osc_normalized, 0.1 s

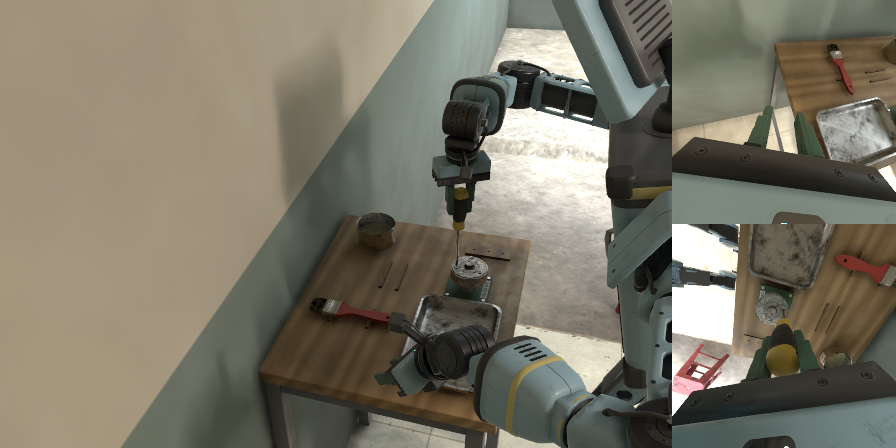R 405 -75 234, 0 0 -100, 88 48 0, 29. L 438 367 179, 64 -30 -71, -42 -91 1, 31. Base. Camera 209 1133 1053, 30 -76 -57, -94 -33 -7

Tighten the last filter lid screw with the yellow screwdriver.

[0.002, 0.004, 0.002, 0.001, -0.001, 0.344, 0.98, 0.000, 0.000, 0.000, 0.000, 0.000, 0.000, 0.43, 0.000, 0.000, 0.000]
